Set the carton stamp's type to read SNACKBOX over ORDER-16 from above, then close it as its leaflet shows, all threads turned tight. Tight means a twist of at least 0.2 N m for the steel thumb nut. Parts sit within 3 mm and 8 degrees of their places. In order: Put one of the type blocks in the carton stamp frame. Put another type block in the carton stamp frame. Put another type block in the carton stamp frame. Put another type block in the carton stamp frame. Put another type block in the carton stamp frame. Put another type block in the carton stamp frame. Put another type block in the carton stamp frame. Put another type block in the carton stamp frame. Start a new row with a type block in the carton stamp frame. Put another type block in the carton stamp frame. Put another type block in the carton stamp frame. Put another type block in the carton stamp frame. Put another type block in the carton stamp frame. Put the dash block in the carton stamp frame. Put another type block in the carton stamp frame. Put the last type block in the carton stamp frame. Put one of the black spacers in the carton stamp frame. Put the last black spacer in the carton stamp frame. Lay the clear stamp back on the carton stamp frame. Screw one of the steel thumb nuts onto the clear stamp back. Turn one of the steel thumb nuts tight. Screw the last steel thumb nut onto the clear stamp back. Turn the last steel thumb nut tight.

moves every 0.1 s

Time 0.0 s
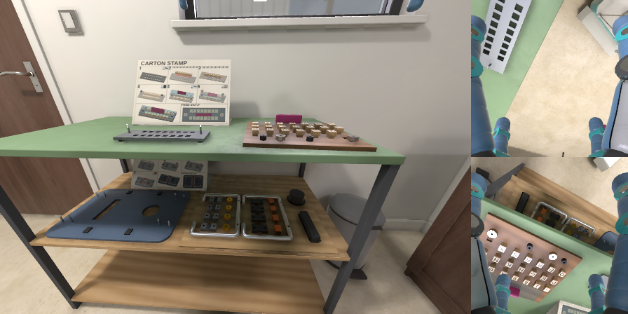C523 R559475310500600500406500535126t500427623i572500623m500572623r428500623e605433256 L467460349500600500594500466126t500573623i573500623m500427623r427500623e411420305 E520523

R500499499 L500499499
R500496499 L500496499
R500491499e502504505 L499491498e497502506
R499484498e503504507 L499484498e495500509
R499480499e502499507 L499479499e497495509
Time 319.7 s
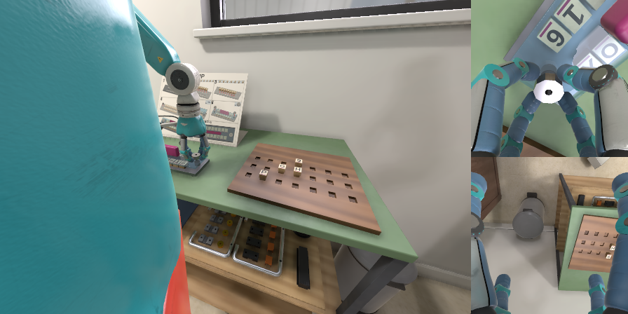C530 R595474255501600500451500587126t500427623i572500623m500572623r428500623e600451191 L470563362500600500409500542025t500518623i520500623m500480623r480500623e422456355 E560530

L499499499500524500500t500494500i495500500m500506500r504500500
L499499500500542500500t500500499i495500500m500500499r504500500
L500499500500552500500i495500500m500500499r499500500
L500499499500553500500t500489495i489500495m500514494r511500495
L499499499501553500500t500481491i479500487m500525487r522500488
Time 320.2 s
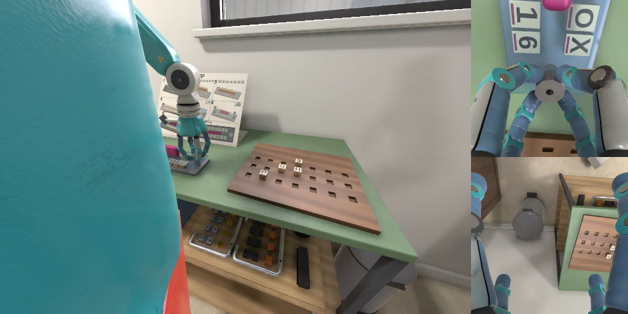C530 R595474255501600500451500587126t500427623i572500623m500572623r428500623e600451191 L470563362500600500460500592022t500517623i516500624m500482623r481500623e422456355 E560530

L499499500501553500500t500480490i478500486m500525487r524500487
L500498500500554500500
L500498499500554500500m500523487
L499498499500554500500r522500487
L499498499500553500500
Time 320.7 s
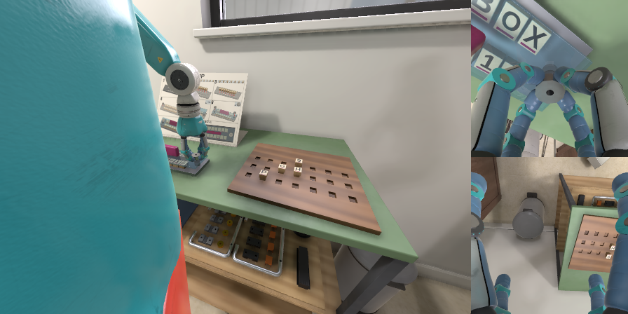C530 R595474255501600500451500587126t500427623i572500623m500572623r428500623e600451191 L470563362500600500554500584019t500516624i515500623m500483623r483500623e422456355 E560530

L499498499500554500500t500480489i477500485m500526485r525500485
L499498499501554500500t500478487i474500482m500529482r528500482
L499498499501554500500t500476485i472500479m500531479r530500479
L499498500500553500500
L499498500500554500500i472500480
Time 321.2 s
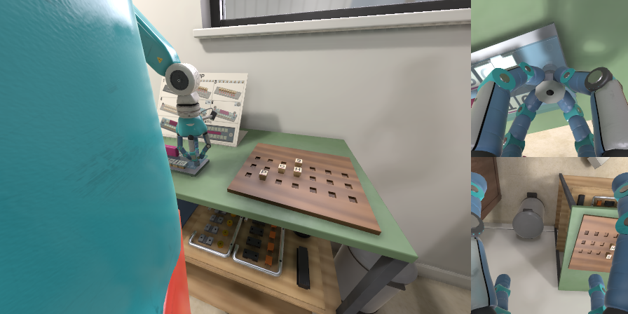C530 R595474255501600500451500587126t500427623i572500623m500572623r428500623e600451191 L470563362500600500600500502019t500515624i515500623m500483623r483500623e421456355 E560530

L499498500501554500500
L498498500501554500500
L498498500500554501500
L498498501500553501500
L499498501501554500500
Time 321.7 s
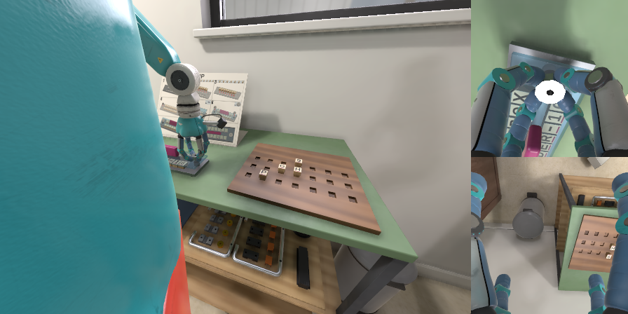C530 R595474255501600500451500587126t500427623i572500623m500572623r428500623e600451191 L470563361500600500557500418019t500516624i515500623m500484623r483500623e421456355 E560530

L498498501501554500500
L498498501501554500500
L499498501500553500500
L499498501500553500500
L499498501501553500500
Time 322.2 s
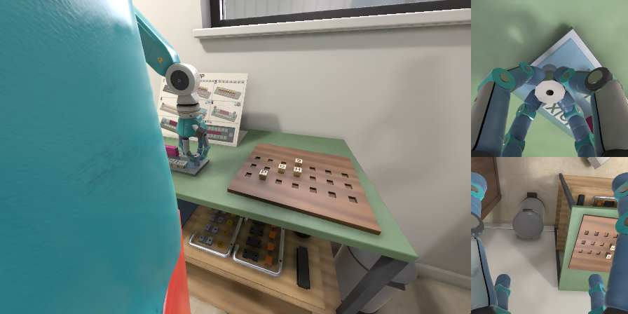C530 R595474255501600500451500587126t500427623i572500623m500572623r428500623e600451191 L470564361500600499463500407019t500515624i515500623m500483623r483500622e421456355 E560530

L499498501501554500500i472501480m499530480r529501480
L499497501501554500500
L499497501501551500500
L499498500501534500500i472501480m499530480r530501480
L499498500500514500500t500479488i475501484m499527484r526501484
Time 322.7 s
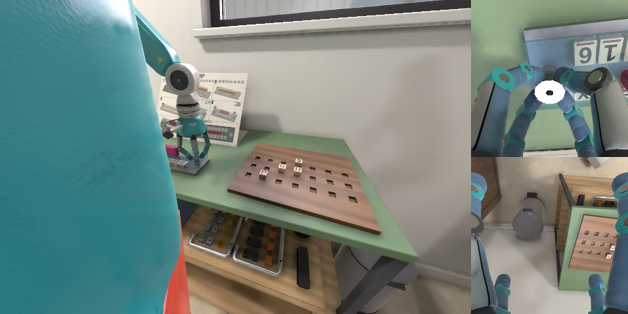C530 R595474255501600500451500587126t500427623i572500623m500572623r428500623e600451191 L470564362500600500405500469019t500515623i515500623m500483623r483500622e421456355 E560530

Li475501484m499527484r526501484
L499498500500500500500i475501484m499527484r526501484
Lt500482490i478501487m499524487r523501487
L499497500500499500500t500493497i491501496m500510496r509501496
L499496500500498500500t500501500i501500500m500499500r499500500
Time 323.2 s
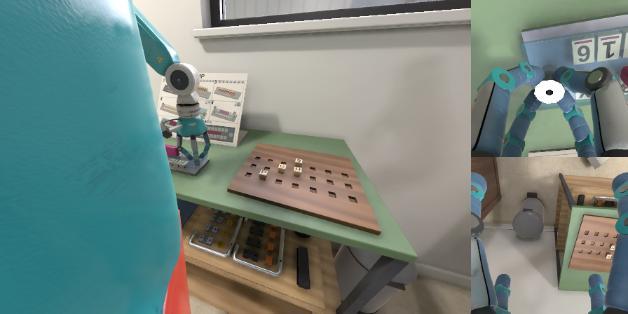C530 R595474255501600500451500587126t500427623i572500623m500572623r428500623e600451191 L470563362500600500404500470020t500516624i516500623m500482624r482500623e422456355 E560530

L500497500500496500500t500502500i502500500m500498500r498500500
L500497499500492500500t500503499i503500499m500497499r497500499
L499498499500476500500t500504499i503500499m500497499r496500499
L499498499500458500500t500507500i507500500m500494500r493500500
L499499500500449500500t500506500i506500500m500496500r495500500
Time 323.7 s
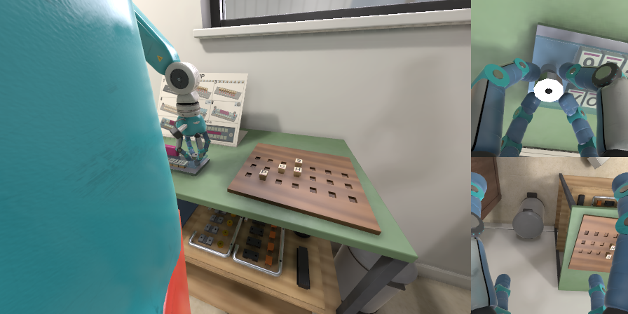C530 R595474255501600500451500587126t500427623i572500623m500572623r428500623e600451191 L470563362500600500427500432032t500523623i522500623m500477623r476500623e422455355 E560530

L500499500500447500500m500497500r498500501
L500499499500447499500t500501500
L500499499500447499500
L499499500500446500500
L499499500499446500500
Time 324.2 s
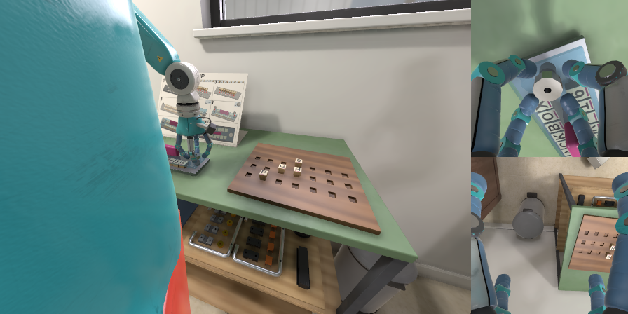C530 R595474255501600500451500587126t500427623i572500623m500572623r428500623e600451191 L470563362500600500517500401036t500525623i524500623m500475623r476500623e422455355 E560530

L500499500500447500500
L499499500500447500500
L500498499500447499500
L499498499500447500500
L499499499500447500500
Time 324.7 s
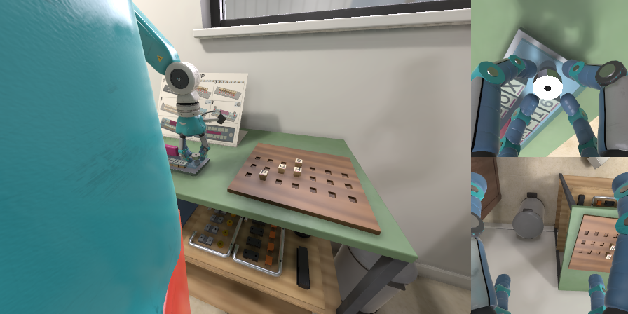C530 R595474255501600500451500587126t500427623i572500623m500572623r428500623e600451191 L470563362500600500591500459036t500525623i525500623m500475623r476500623e422455355 E560530

L500499500500446499500
L500499500500447499500
L499499500500446500500
L499499500499447500500
L500499500499447500500
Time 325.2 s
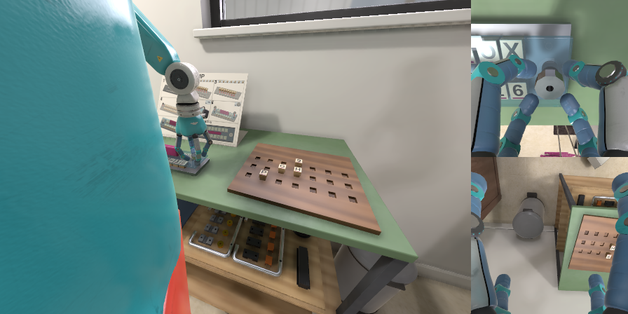C530 R595474255501600500451500587126t500427623i572500623m500572623r428500623e600451191 L470563362500600500585500553036t500525623i525500623m500475623r476500623e422455355 E560530

L500498500500447500500
L500498499500446500500
L499499499500446500500
L499499500500446500500
L500499500500447500500
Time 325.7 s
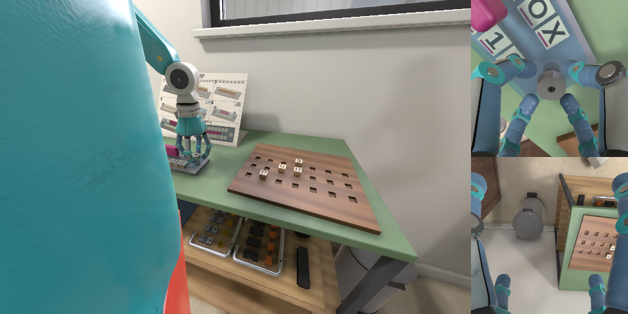C530 R595474255501600500451500587126t500427623i572500623m500572623r428500623e600451191 L470563362500600500512500599036t500525623i525500623m500475623r476500623e422455355 E560530

L500499500500447500500
L500499499500447499500
L499498500500447499500
L499498500500447500500
L499499500499449500500
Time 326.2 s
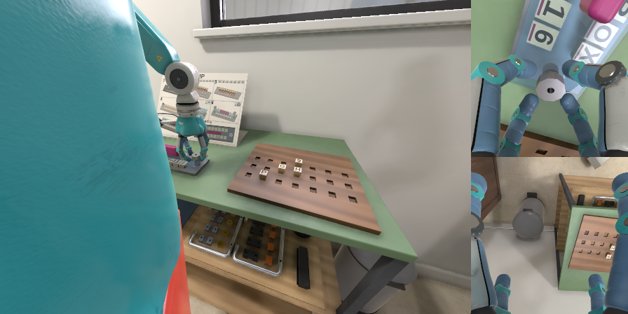C530 R595474255501600500451500587126t500427623i572500623m500572623r428500623e600451191 L470563362500600500419500558036t500525623i525500623m500475623r476500623e422455355 E560530

L500499499499466500500
L499499500500486500500
hold
hold
L500499499500501500500t500496500i498500501m500504500r504500500
L500499499500502500500t500494500i496500501m500505500r505500500
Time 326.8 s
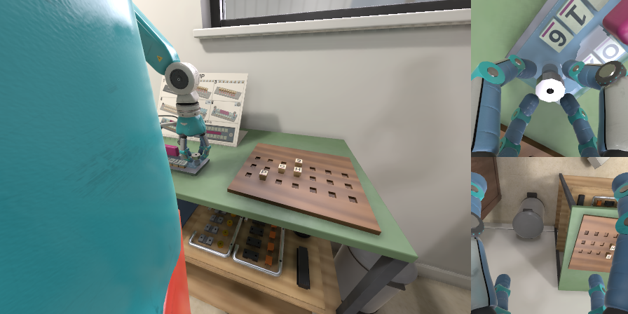C530 R595474255501600500451500587126t500427623i572500623m500572623r428500623e600451191 L470563362500600500408500540035t500524623i524500623m500476623r476500623e422455355 E560530

L500499500500505500500t500494500i496500500m500505500r506500500
L500498500500510500500t500494500i494500500m500505500r506500500
L500498500500526500500t500494500i494500500m500505500r506500500
L499499499500543500500t500498500m500505500r501500500
L499499499500551500500t500500499i494500500m500501500
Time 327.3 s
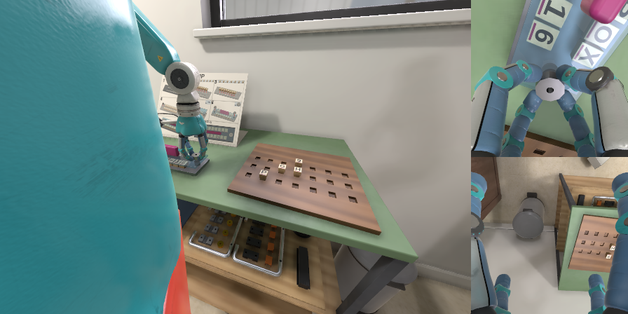C530 R595474255501600500451500587126t500427623i572500623m500572623r428500623e600451191 L470563362500600500429500571022t500517624i518500624m500482624r481500624e422455355 E560530

L500499499500553500500r500500499
L500499499500553500500t500488495i488500494m500513494r516500493
L500499499501554500500t500480490i478500486m500524486r527500485
L500499499501554500500t500475486i471500479m500530480r533500478
L500498499500554500500t500475485i470500478m500530479r533500478
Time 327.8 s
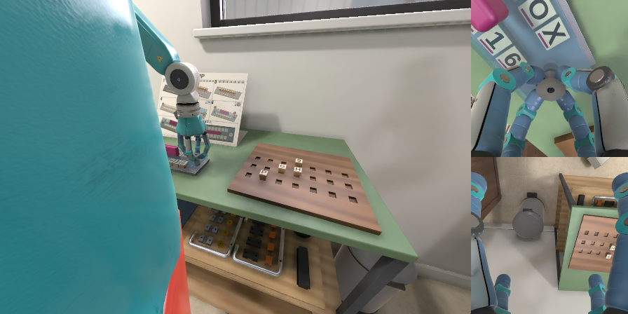C530 R595474255501600500451500587126t500427623i572500623m500572623r428500623e600451191 L470563362500600501519499598019t500517624i515500623m500484623r483500623e422455355 E560530

L500498499500554500500
L500498499500553500500
L500498499500553500500t500478488i474500482m500527483r529500482
L500498499500554500500t500477486i472500480m500529481r531500480
L500498499500554500500t500476486i470501479m500530480r532501479
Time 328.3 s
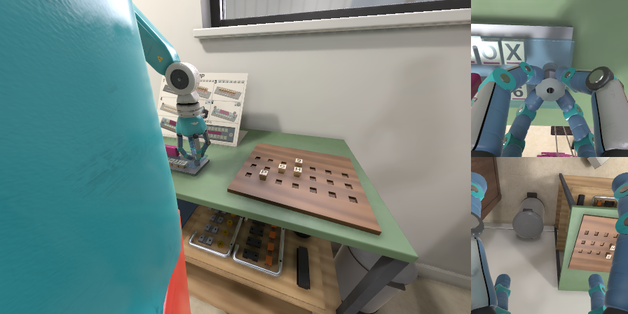C530 R595474255501600500451500587126t500427623i572500623m500572623r428500623e600451191 L470563362500600500592500538019t500516624i515500623m500484623r483500623e422455355 E560530

L500498499500554500500t500476485
L500498499500553500500r532501478
L499498498500553500500
L499498498501554500500
L499498499501553500500
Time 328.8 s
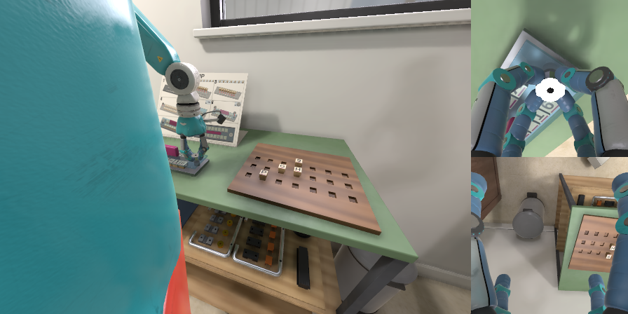C530 R595474255501600500451500587126t500427623i572500623m500572623r428500623e600451191 L470563362500600500588500452019t500516623i515500623m500484623r483500623e422455355 E560530

L499498500500554500500t500482490i477501486m499523487r525501486
L499498500500554500500i478501486m499522487r524501486
L499498500501554500500i478501486m499522487r524501486
L499498500501554500500t500480489i475501484m499525485r527501484
L499498500501554501500t500478487i472501481m499528482r530501481
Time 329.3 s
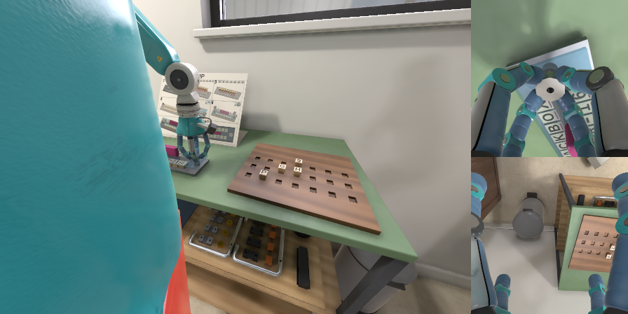C530 R595474255501600500451500587126t500427623i572500623m500572623r428500623e600451191 L470563361501600500499500400019t500516624i515500623m500484623r483500623e422455355 E560530

L499498500501553501500t500476485i470501478m499530479r532501478
L499498500500554500500i470501478m499530479r532501478
L499498501500553500500i470501478m499530479r532501478
L499498501500554500500i470501478m499530479r532501478
L499498501501550500500i470501478m499530479r532501478
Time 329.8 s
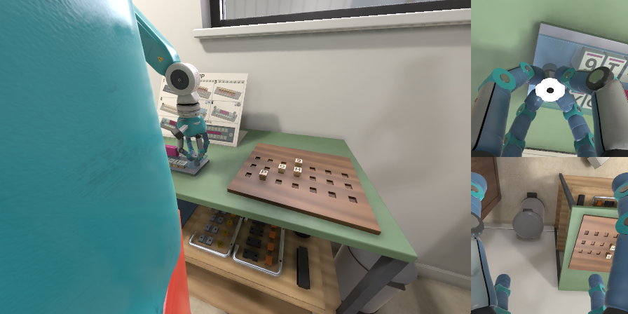C530 R595474255501600500451500587126t500427623i572500623m500572623r428500623e600451191 L470563361500600500416500445019t500516623i515500623m500484623r483500623e422456355 E560530

L499498501501532500500i470501478m499530479r532501478
Li470501478m499530479r532501478
L499498500500502500500i470501478m499530479r532501478
Li470501478m499530479r532501478
Li470501478m499530479r532501478
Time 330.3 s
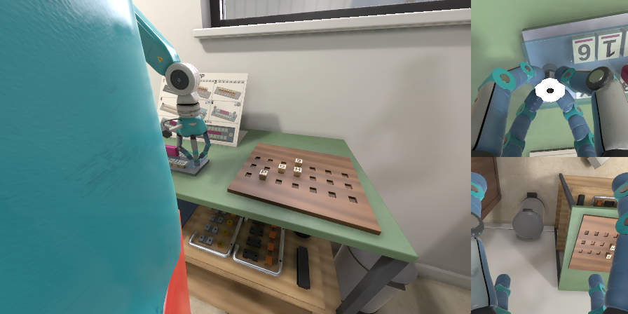C530 R595474255501600500451500587126t500427623i572500623m500572623r428500623e600451191 L470563361500600500404500472019t500516623i515500623m500484623r483500623e422456355 E560530

Lt500482490i476501485m499524486r525501485
L499498500500499500500t500493497i491500496m500509496r509500496
L499498500500497500500t500501500i501500500m500499500r499500500
L499498500500495500500t500502500i502500500m500498500r498500500
L499499500500491500500t500503500i503500500m500497500r497500500
L499499500500474500500t500504499i503500499m500497499r496500499
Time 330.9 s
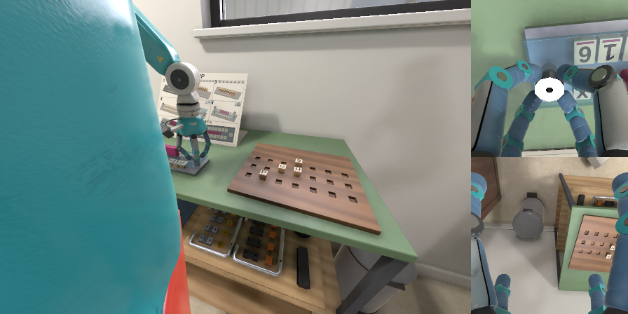C530 R595474255501600500451500587126t500427623i572500623m500572623r428500623e600451191 L470563362500600500408500460025t500519624i519500624m500481623r480500624e422456355 E560530

L499499500500456499500t500506499i507500499m500493499r494500499
L500499500500448499500i506500500m500495500r496500500
L500499499500447500500t500503500i504500500
L500499500500447500500
L500499500500447500500
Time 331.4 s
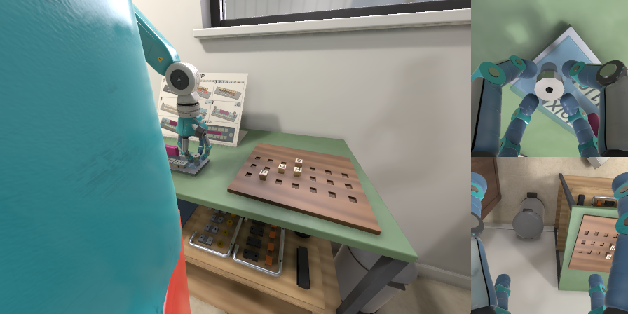C530 R595474255501600500451500587126t500427623i572500623m500572623r428500623e600451191 L470563362500600501479500402036t500525623i524500623m500475623r475500623e422456355 E560530

L499499499500447499500
L499498499500446499500
L499498499499447500500
L500499500499447500500
L500499500500446500500
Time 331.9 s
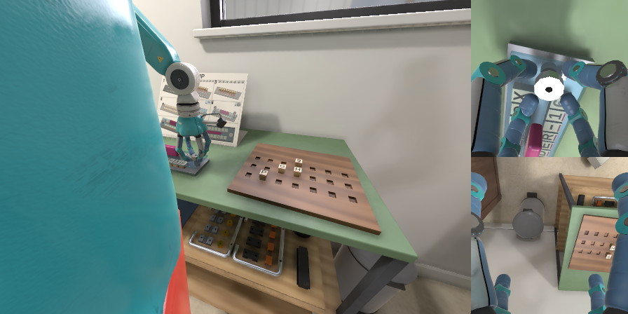C530 R595474255501600500451500587126t500427623i572500623m500572623r428500623e600451191 L470563362500600500570500429036t500525623i524500623m500475623r475500623e422456355 E560530

L499499500500447500500
L499499499500447500500
L499499500500447500500
L500499500500446500500
L500499500500447500500
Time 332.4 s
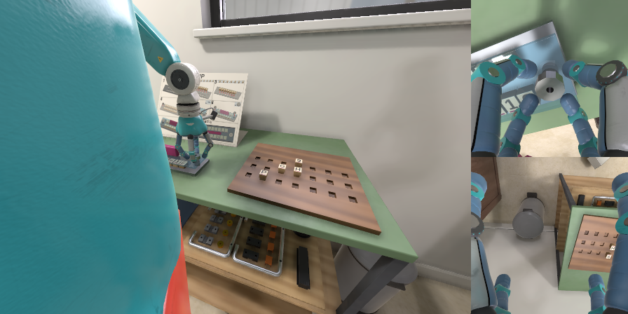C530 R595474255501600500451500587126t500427623i572500623m500572623r428500623e600451191 L470563362500600500598500519036t500525623i524500623m500475623r475500623e422456355 E560530

L499499499500447499500
L499498499500446499500
L499498499500446500500
L500499500500447500500
L500499500500447500500
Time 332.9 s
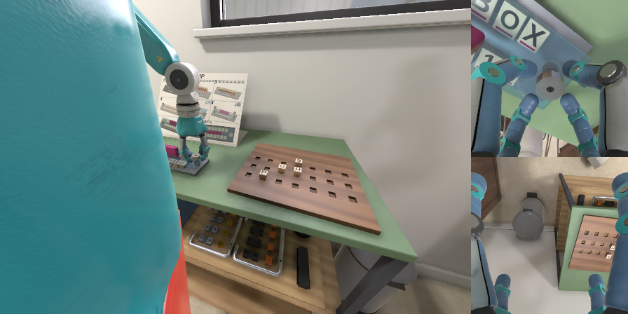C530 R595474255501600500451500587126t500427623i572500623m500572623r428500623e600451191 L470563362500600500539499592036t500525623i524500623m500475623r475500623e422455355 E560530

L500499500500446500500
L500499500499446500500
L499499500499447499500
L499498500500447500500
L499498499500447500500
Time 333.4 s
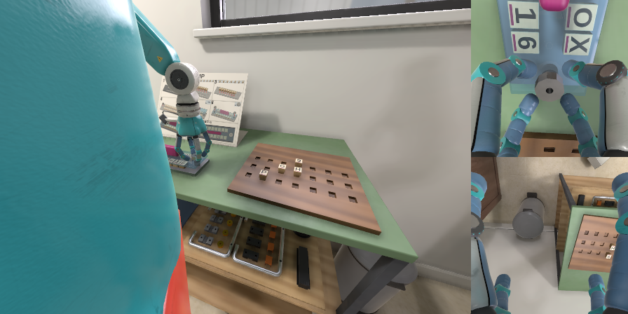C530 R595474255501600500451500587126t500427623i572500623m500572623r428500623e600451191 L470563362500600500445500583036t500525623i524500623m500475623r475500623e422455355 E560530

L500499499500447500500
L500499500500450500500
L500499500500469500500
L500499500500488500500
hold
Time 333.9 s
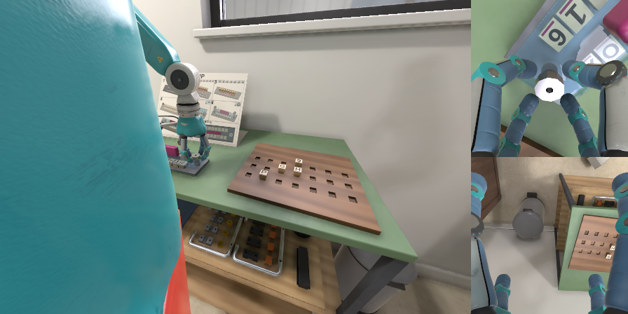C530 R595474255501600500451500587126t500427623i572500623m500572623r428500623e600451191 L470563362500600500408500539036t500525623i524500623m500475623r475500623e422456355 E560530

hold
L499499499500501500500t500496500i496500500m500504500r505500500
L499499499500503500500t500495500m500505500r506500500
L499498500500505500500t500495500i496500500m500505500
L499498500500509500500t500495500i495500500m500505500r506500500
L500499500500525500500t500495500i495500500m500505500r506500500
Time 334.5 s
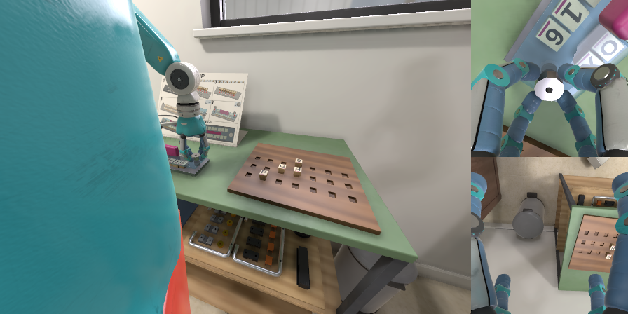C530 R595474255501600500451500587126t500427623i572500623m500572623r428500623e600451191 L470563362500600500411500546025t500519623i520500623m500480623r481500624e422455355 E560530

L500499499500543500500t500495500i495500500m500505500r506500500
L500499499500552500500t500499499i499500499m500502499r503500498
L499499499500554500500t500491495i487500493m500514493r515500492
L499499499500554500500t500483490i476500486m500524485r526500484
L499499499500553500500t500478486i470500480m500531479r532500477
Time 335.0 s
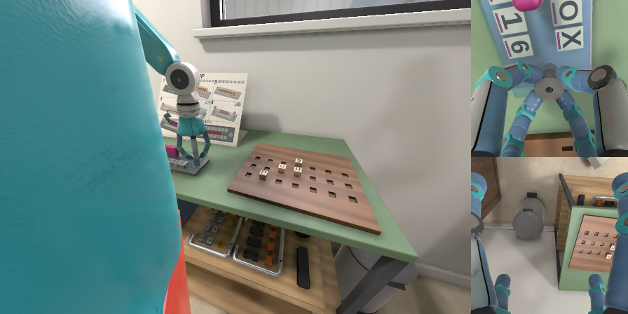C530 R595474255501600500451500587126t500427623i572500623m500572623r428500623e600451191 L470563362500600500480500598020t500517623i517500622m500483623r483500623e422456355 E560530

L499498499500554500500t500479487m500530480
L499498499501554500500i472500481r531500478
L499498500501553500500
L499498500500553500500
L499498500500553500500
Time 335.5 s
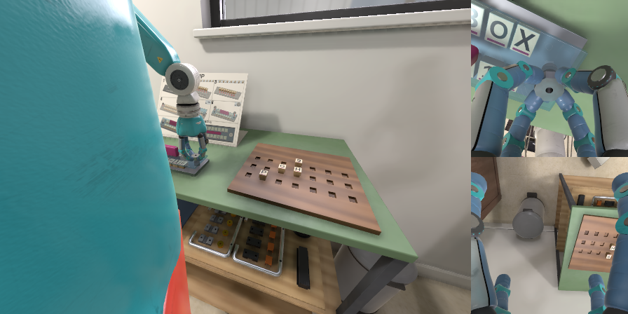C530 R595474255501600500451500587126t500427623i572500623m500572623r428500623e600451191 L470563362500600500571500571019t500516622i516500622m500484622r484500623e422456355 E560530

L499498500501554500500
L499498500501554500500
L499498500500554500500
L499498500500553500500
L499498500500553500500
